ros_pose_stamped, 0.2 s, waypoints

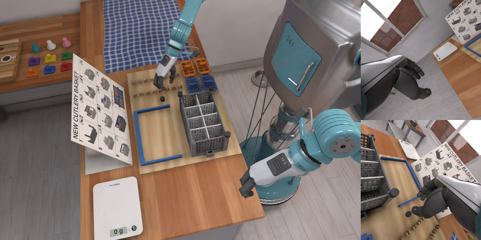R 537 -205 148, -1 0 -100, 92 39 -1, 29, tips 15 25 124, 21 69 125, 4 69 125. L 480 390 393, 0 0 -100, -100 1 0, 40, tips 15 -19 124, 21 -74 125, 4 -74 125. Base. Camera 706 564 1027, -15 -54 -83, -94 34 -5
right_pose: {position: {x: 0.5373, y: -0.2045, z: 0.1485}, orientation: {x: -0.552, y: -0.834, z: 0.003, w: 0.002}}
right_gripper: {position: 0.0291}
right_thumb: {thumb_x: 0.0149, thumb_y: 0.0249, thumb_z: 0.1241}
right_index: {index_x: 0.0210, index_y: 0.0688, index_z: 0.1250}
right_middle: {middle_x: 0.0045, middle_y: 0.0693, middle_z: 0.1252}
left_pose: {position: {x: 0.4797, y: 0.3901, z: 0.3934}, orientation: {x: 0.704, y: -0.711, z: 0.001, w: 0.000}}
left_gripper: {position: 0.0400}
left_thumb: {thumb_x: 0.0148, thumb_y: -0.0191, thumb_z: 0.1242}
left_index: {index_x: 0.0210, index_y: -0.0739, index_z: 0.1252}
left_middle: {middle_x: 0.0042, middle_y: -0.0743, middle_z: 0.1254}
base: {forward: 0.0000, left: 0.0000, turn_left: 0.000}

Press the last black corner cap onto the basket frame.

right_pose: {position: {x: 0.5551, y: -0.2296, z: 0.1115}, orientation: {x: -0.541, y: -0.841, z: -0.001, w: -0.003}}
right_gripper: {position: 0.0287}
right_thumb: {thumb_x: 0.0150, thumb_y: 0.0248, thumb_z: 0.1242}
right_index: {index_x: 0.0211, index_y: 0.0680, index_z: 0.1249}
left_pose: {position: {x: 0.4796, y: 0.3904, z: 0.3930}, orientation: {x: 0.704, y: -0.710, z: 0.001, w: 0.001}}
left_gripper: {position: 0.0399}
left_thumb: {thumb_x: 0.0146, thumb_y: -0.0188, thumb_z: 0.1240}
left_index: {index_x: 0.0210, index_y: -0.0741, index_z: 0.1252}
left_middle: {middle_x: 0.0043, middle_y: -0.0745, middle_z: 0.1249}
